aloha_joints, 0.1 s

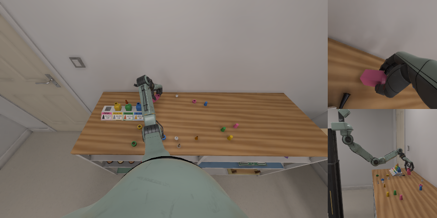R joints -17 42 72 -29 -89 33, 787 123 97, -6 -13 -99, 91 -41 0, 37, tips 20 28 149, 31 83 150, 8 84 150, -14 52 67. Torso joints 663. Base. Head 5 50. Camera 107 6 758, 64 5 -77, 8 -100 0
[-0.299, 0.736, 1.260, -0.501, -1.552, 0.568, 0.32, 0.020, 0.028, 0.149, 0.031, 0.083, 0.150, 0.008, 0.084, 0.150, -0.014, 0.052, 0.067, 0.663, 0.000, 0.000, 0.000, 0.080, 0.879]

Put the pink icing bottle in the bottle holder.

[-0.334, 0.787, 1.159, -0.610, -1.570, 0.501, 0.19, 0.022, 0.055, 0.141, 0.029, 0.069, 0.146, 0.007, 0.069, 0.145, -0.014, 0.052, 0.067, 0.663, 0.000, 0.000, 0.000, 0.082, 0.880]
